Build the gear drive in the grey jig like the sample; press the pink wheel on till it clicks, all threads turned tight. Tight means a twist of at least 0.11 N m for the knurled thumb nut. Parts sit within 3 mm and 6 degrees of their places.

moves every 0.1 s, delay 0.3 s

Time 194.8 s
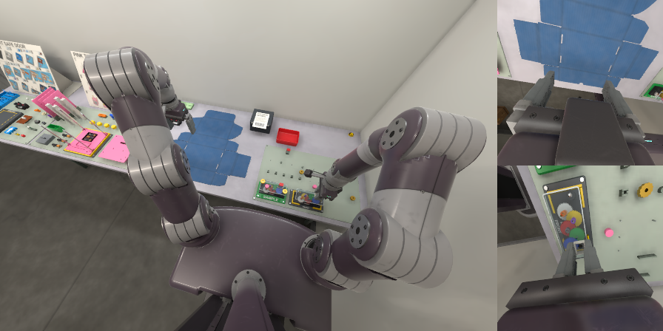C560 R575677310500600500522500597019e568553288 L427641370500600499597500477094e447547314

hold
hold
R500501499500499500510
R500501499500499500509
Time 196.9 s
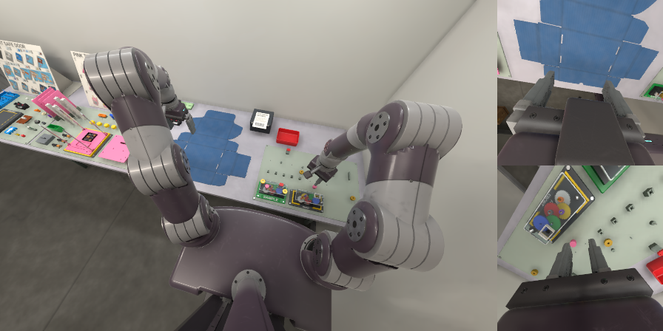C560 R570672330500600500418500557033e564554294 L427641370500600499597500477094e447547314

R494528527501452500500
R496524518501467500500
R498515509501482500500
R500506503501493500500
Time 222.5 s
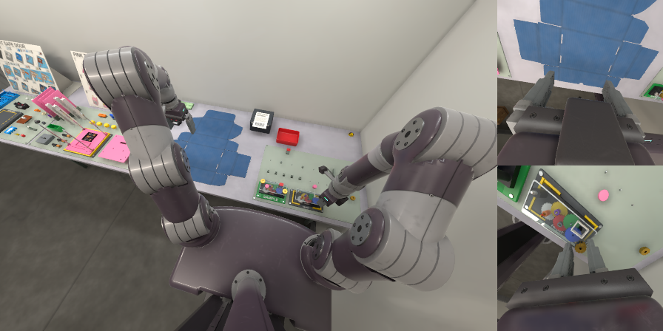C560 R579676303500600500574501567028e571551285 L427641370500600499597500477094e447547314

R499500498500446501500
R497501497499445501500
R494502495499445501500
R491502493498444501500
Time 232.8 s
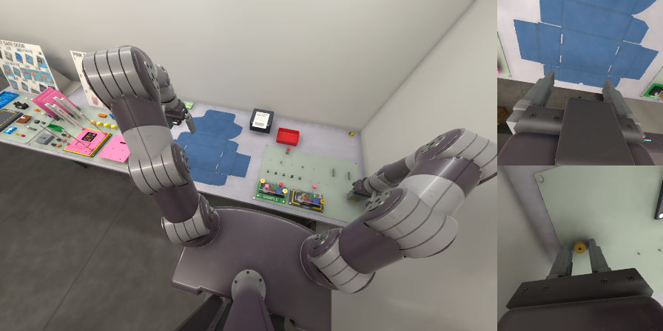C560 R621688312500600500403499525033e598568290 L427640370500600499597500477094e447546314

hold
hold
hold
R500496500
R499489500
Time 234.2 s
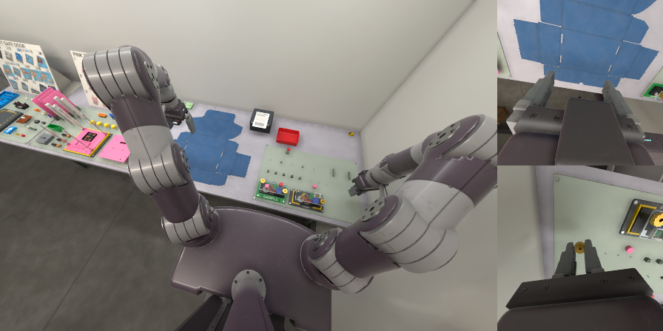C560 R609671313501600500405501470020e584553285 L427640370500600499597500477094e447546314

R457500502500441501500
R457500501500442501500
R458500502500442501500
R458500502500442501500
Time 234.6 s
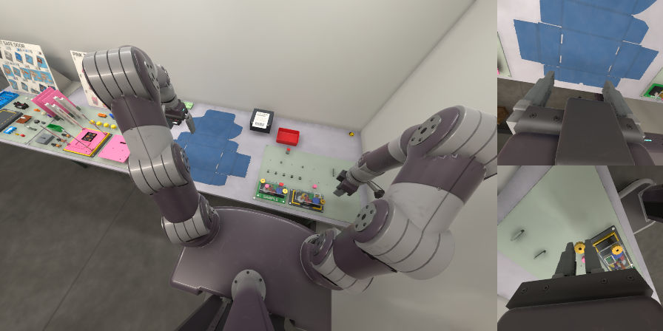C560 R594671314501600500448500415020e577551286 L427640370500600499597500477094e447546314

R458500502500442502500
R457500501500442502500
R458500502500443501500
R464500501500451501500
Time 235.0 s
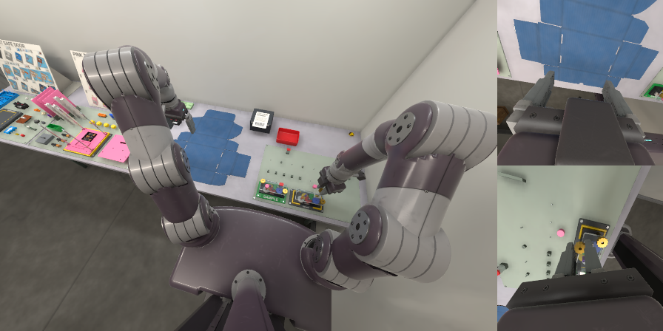C560 R574671315502600500537499407020e564549287 L427640370500600499597500477094e447546314

R473500500500463502500
R484501500500477502500
R493501499500489501500
hold
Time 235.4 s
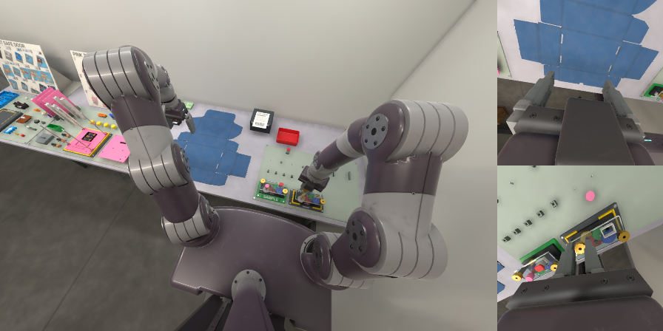C560 R558671315502600500590499457020e556549288 L428640370500600499597500477094e447546314

R500500499
hold
hold
hold
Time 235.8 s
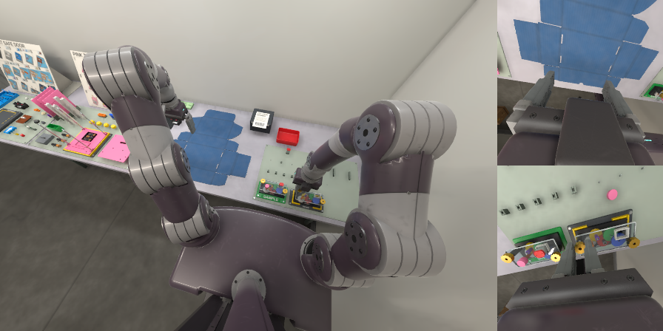C560 R555671315500600500596500470020e555549288 L428640370500600499597500477094e447546314

hold
hold
hold
R501499499
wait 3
R501501499
R500503499
R500504499
R500504499
R500504499
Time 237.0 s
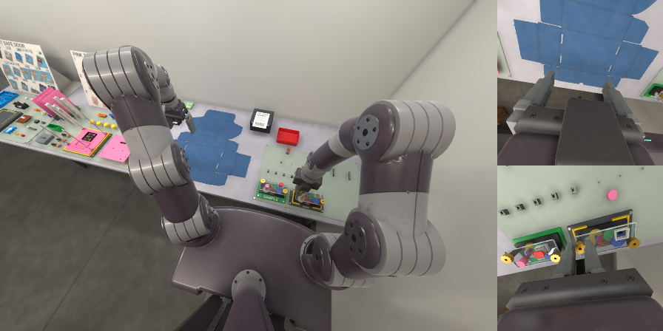C560 R555672316500600500596500470020e555549288 L428640370500600499597500477094e447546314

R500504499
R501503499
R501501499
hold
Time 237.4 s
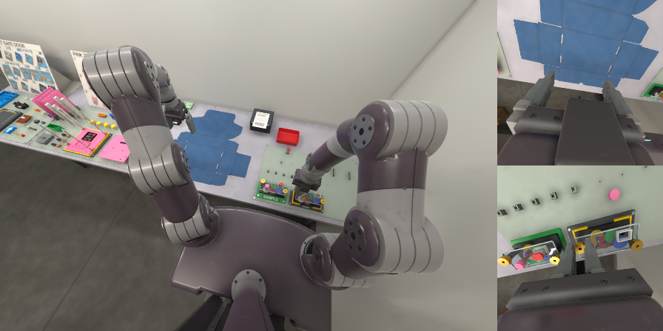C560 R555674315500600500596500470020e555551290 L428640370500600499597500477094e447546314

hold
hold
R501500499500508500500
R501500499500518500500
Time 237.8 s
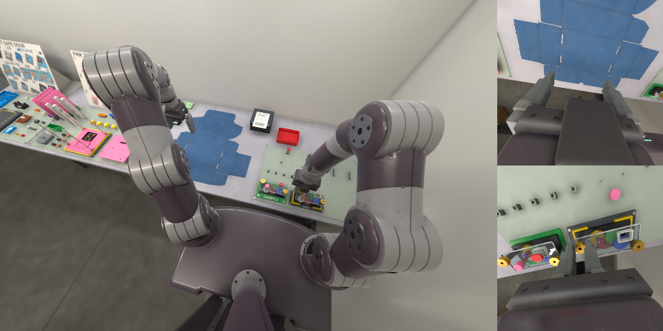C560 R555675315501600500596500470020e555551291 L428640370500600499597500477094e447546314

R501500499500534500500
R501500499500548500500
R501500499500554500500
R501500499500556499500
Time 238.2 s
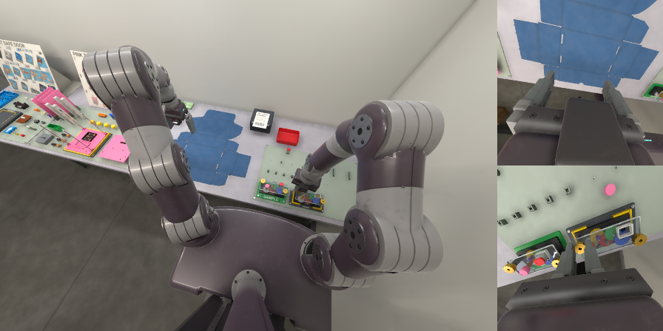C560 R555675315500600500585500447020e555551291 L428640370500600499597500477094e447546314

R501500498500556499500
R501500498501556499500
R501500498501556500500
R501500499500556500500
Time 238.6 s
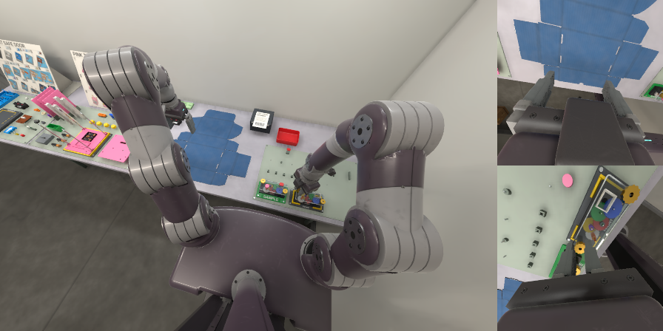C560 R555675315501600500521500402020e555551291 L428640370500600499597500477094e447546314

R501500499500556500500
R501500499500557499500
R501500498500557499500
R501500499501556499500
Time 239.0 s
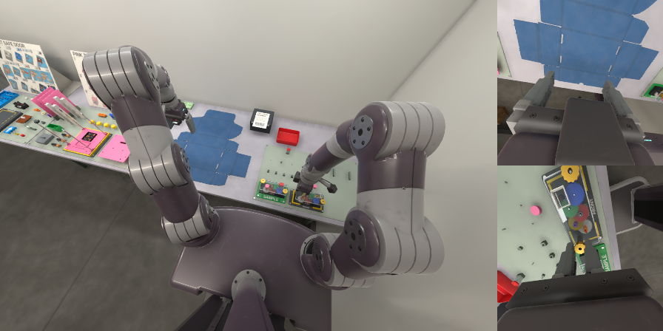C560 R555675315500600500444500417020e555551290 L428640370500600499597500477094e447546314

R501500499501556499500
R501500499500556499500
R500500499500556500500
R500500499501556499500
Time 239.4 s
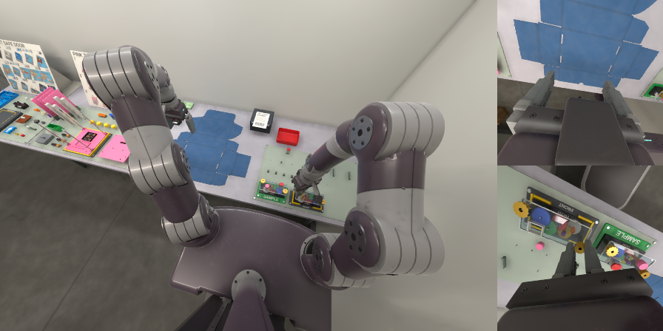C560 R555675315501600500401501484020e555551290 L428640370500600499597499477094e447546314

R500500499501556499500
R501500499500556500500
R501500499500556500500
R501500499500556499500
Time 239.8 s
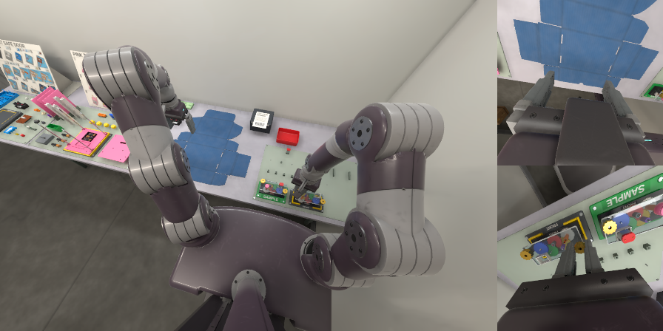C560 R555675315501600500420500560020e555551290 L428640370500600499597500477094e447546314

R501500499501556499500
R501500499501557500500
R501500499500557500500
R501500499500557500500
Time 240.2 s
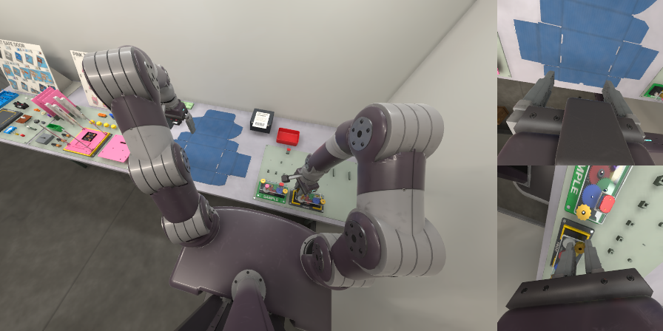C560 R555675315501600500488500599020e555552290 L428640370500600499597499477094e447546314

R501500499501556499500
R501500499501555499500
R501500499500553499500
R501500499500546499500
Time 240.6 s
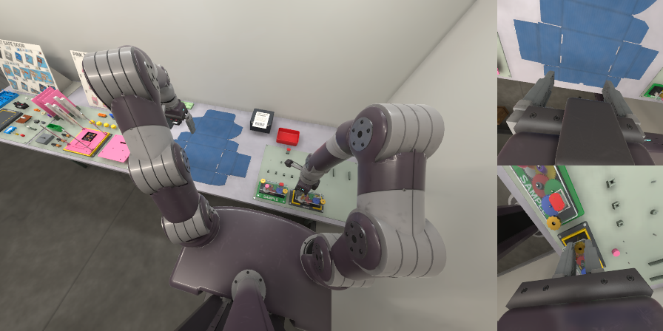C560 R555675315500600500564500577020e555552290 L428640370500600499597500477094e447546314

R501500499500529499500
R501500499501512499500
hold
hold
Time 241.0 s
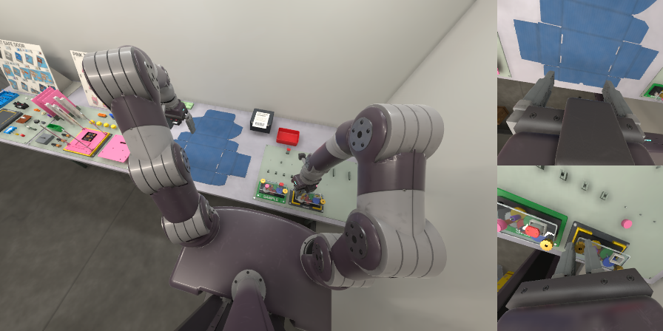C560 R555675315500600500597500525020e555552290 L428640370500600499597500477094e447546314

R501500499500492500510
R501500499500481500508
R501500499500465500500
R501499498500452500500
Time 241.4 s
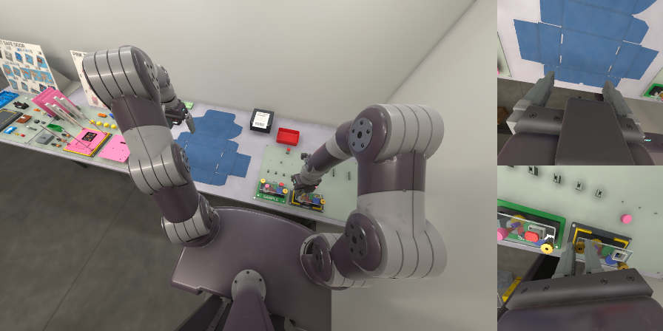C560 R555675315500600500596500526028e555552290 L428640370500600499597500477094e447546314

R500499498500445500500
R500499499500444500500
R500500500499443501500
R501500499499443501500
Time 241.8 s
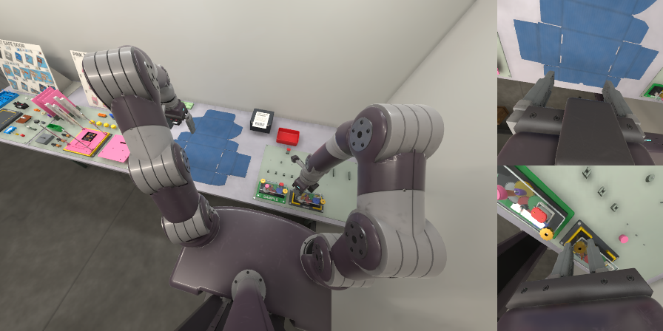C560 R555675315501600500563499578028e555552290 L428640370500600499597500477094e447546314

R501499499500444501500
R501499499500443501500
R500499499500444500500
R500499499500443500500
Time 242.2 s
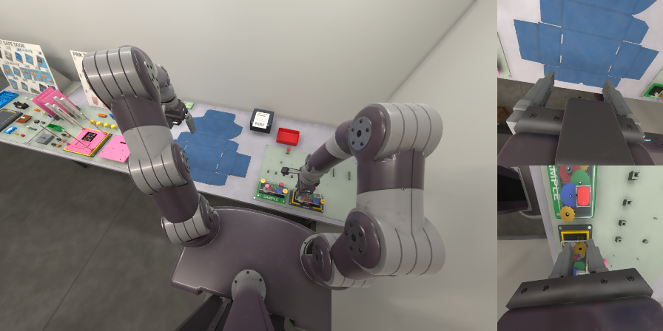C560 R555675315500600500486500599028e555552290 L428640370500600499597500477094e447546314

R500499499500443501500
R501500499500444501500
R501500499500443500500
R501500499500443500500
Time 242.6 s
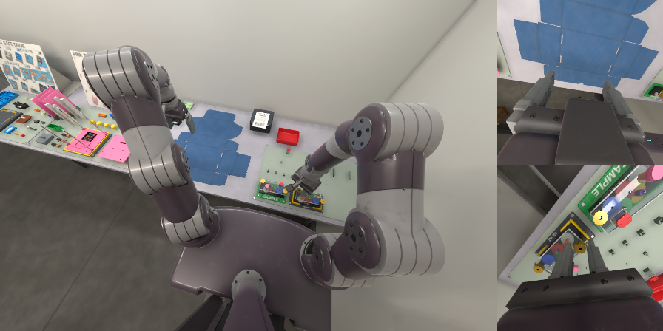C560 R555675315500600500418500558028e555551290 L428640370500600499597500477094e447546314

R500499499500444500500
R500499499499443500500
R500499499499442500500
R501500499500443501500
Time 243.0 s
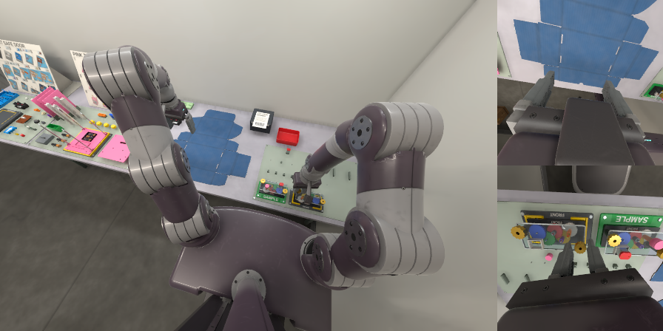C560 R555675315500600500400501491028e555552290 L428640370500600499597500477094e447546314

R501500499500443501500
R501499499500443500500
R500499499500443500500
R500499499500444501500
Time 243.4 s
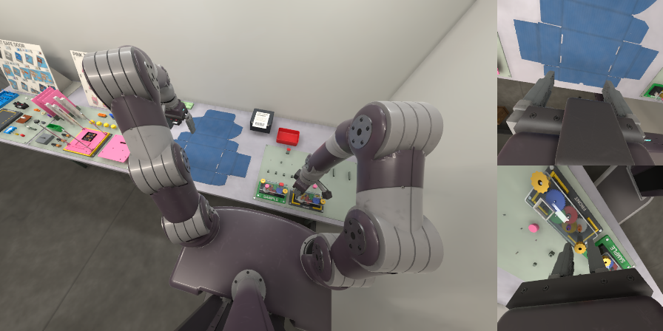C560 R555675315500600500448500415028e555551291 L428640370500600499597500477094e447546314

R501500499500443501500
R501500499500443500500
R501499499500443500500
R500499499500444500500
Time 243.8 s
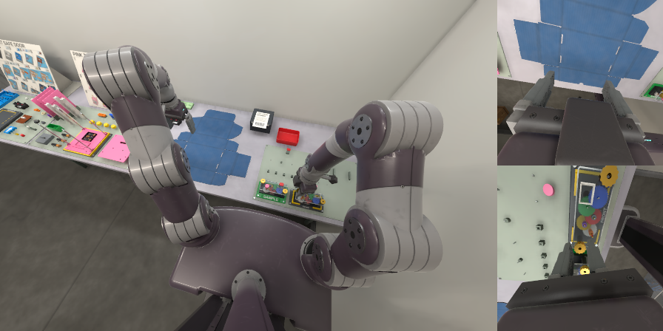C560 R555675315500600500526500404028e555551291 L428640370500600499597500477094e447546314

R500499499500448501500
R500500499500453501500
R501500499500470500500
hold
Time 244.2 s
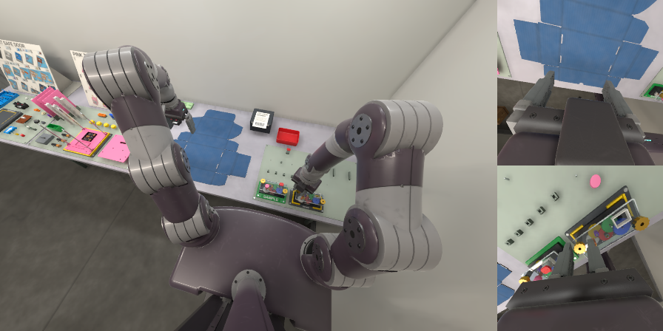C560 R555675315501600500587499451028e555551291 L428640370500600499597500477094e447546314

hold
hold
R500499499500508500482
R500499499500519500500
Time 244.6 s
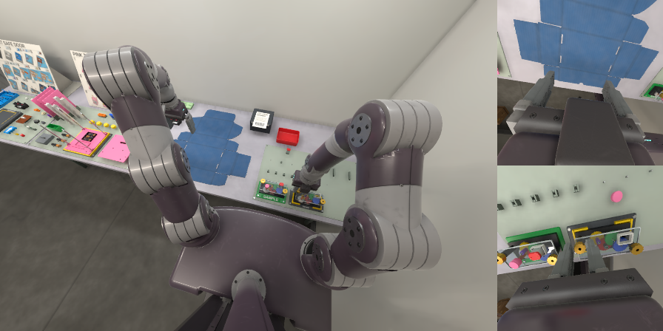C560 R555675315501600500597499476028e555551291 L428640370500600499597500477094e447546314

R501499499500535500500
R501499499501548500500
R501499499501555500500
R501499499500557500500
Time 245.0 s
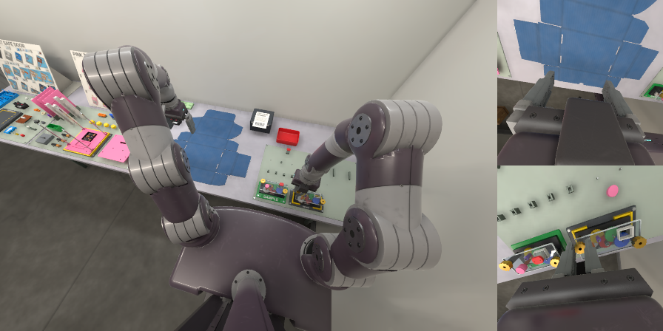C560 R555675315501600500587499452020e555551291 L428640370500600499597500477094e447546314

R501500499500557499500
R501500499500556499500
R501499499500556499500
R501499499501557500500
